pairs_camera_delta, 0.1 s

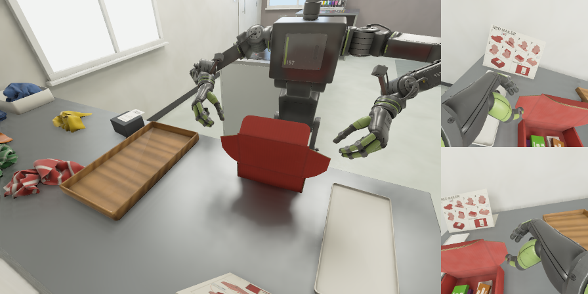R -16 -93 740, 53 85 -6, -71 41 -57, 37, tips 15 21 124, 24 73 125, 6 73 125, -10 40 66, -22 39 59. L 333 -5 598, -74 51 44, 6 -60 80, 37, tips 15 -21 124, 23 -73 125, 6 -73 125, -10 -40 66, -21 -39 60. Base. Camera 1450, -6 -80 -60

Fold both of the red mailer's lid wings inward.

R: position x=+7 y=+19 z=-6 rotation rx=+0.9 ry=+3.1 rz=-2.9 grip=+1 thumb thumb_x=+0 thumb_y=+0 thumb_z=+0 index index_x=+0 index_y=+0 index_z=+0 middle middle_x=+0 middle_y=+0 middle_z=+0 ring ring_x=+0 ring_y=+0 ring_z=+0 little little_x=+1 little_y=-1 little_z=-1 | L: position x=-12 y=+4 z=+0 rotation rx=-0.1 ry=-1.5 rz=+0.2 thumb thumb_x=+0 thumb_y=+0 thumb_z=+0 index index_x=+0 index_y=+0 index_z=+0 middle middle_x=+0 middle_y=+0 middle_z=+0 ring ring_x=+0 ring_y=+0 ring_z=+0 little little_x=+0 little_y=+0 little_z=+0 | base forward=+0 left=+0 turn_left=+0.0
